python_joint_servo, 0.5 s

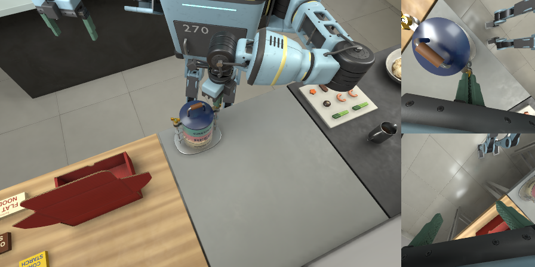R joints 145 79 -90 123 -62 115 -130, 310 -380 339, 0 0 -100, 0 100 0, 110. L joints 114 27 -85 117 97 -94 155, 378 72 194, 0 0 -100, -91 42 0, 3. Torso joints 467. Base. Camera 837 105 817, -47 -9 -88, -18 98 -1
right.servo_j([2.539, 1.377, -1.571, 2.148, -1.089, 2.010, -2.262])
right.gripper.move(0.110)
left.servo_j([1.985, 0.476, -1.490, 2.040, 1.701, -1.643, 2.706])
left.gripper.move(0.003)
torso.move(0.467)
base.move(0.000, 0.000, 0.000)

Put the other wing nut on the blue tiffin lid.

right.servo_j([2.539, 1.376, -1.572, 2.148, -1.089, 2.009, -2.261])
left.servo_j([1.933, 0.476, -1.443, 2.040, 1.678, -1.681, 1.548])
left.gripper.move(0.000)
